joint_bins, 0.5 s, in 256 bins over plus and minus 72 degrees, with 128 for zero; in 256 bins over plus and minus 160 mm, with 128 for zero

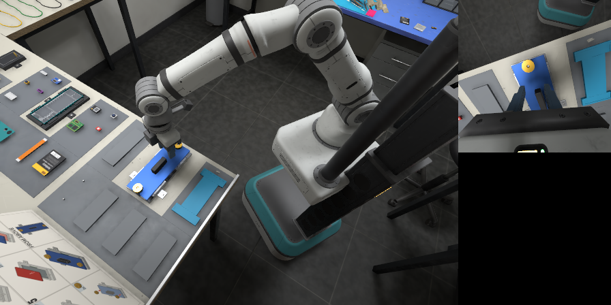R joints -77 38 81 0 60 -30, 200 602 66, -1 0 -100, -96 -28 0, 39. Torso joints 442. Base. Camera -217 654 700, 44 -30 -85, -46 -88 7

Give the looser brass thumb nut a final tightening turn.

132 122 140 128 122 17 90 128 128 128 128
